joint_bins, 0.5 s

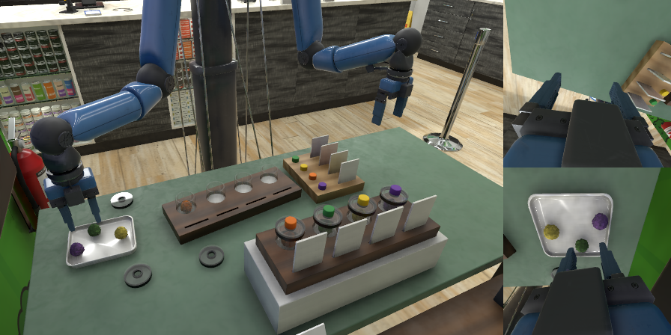R joints 59 13 83 0 -95 -56, 307 -591 919, 0 0 -100, -6 -100 0, 46. L joints 12 7 108 0 -114 -12, 455 296 1012, 0 0 -100, 0 -100 0, 94. Torso joints 830. Base. Camera 1001 -597 1466, -68 47 -56, 56 83 1

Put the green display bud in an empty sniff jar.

127 123 132 128 129 129 124 128 128 128 128 128 128 255 128 128 128 128
